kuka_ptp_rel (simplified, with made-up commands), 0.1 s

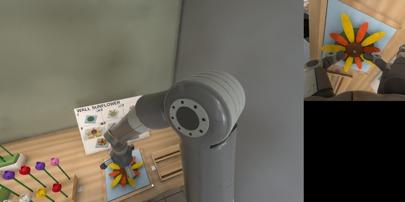R joints -11 13 29 130 -22 42 6, 374 248 60, 3 2 -100, 86 52 4, 50, tips 0 -39 164, 30 124 157, 0 35 164, -30 124 157. Torso joints 687. Base. Camera 26 146 751, 80 -10 -60, -13 -99 0

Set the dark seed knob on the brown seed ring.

PTP_REL {A1 0.16, A2 -0.39, A3 0.15, A4 -0.10, A5 0.23, A6 0.49, A7 -0.44}
GRIP(51.0)
SET_thumb({thumb_x 0.0, thumb_y -0.4, thumb_z -2.1})
SET_middle({middle_x 0.0, middle_y 2.5, middle_z 0.8})
